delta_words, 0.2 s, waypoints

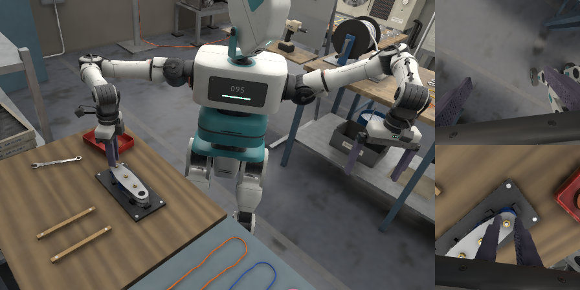R -293 759 853, 0 100 -1, 6 1 100, 23. L 518 604 703, 0 100 0, -99 0 11, 128. Base. Camera 845, 6 61 79, 100 -9 0

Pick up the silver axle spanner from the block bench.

R left 32 up 4 away 7 ccw 4 open 9 L right 0 B500500500
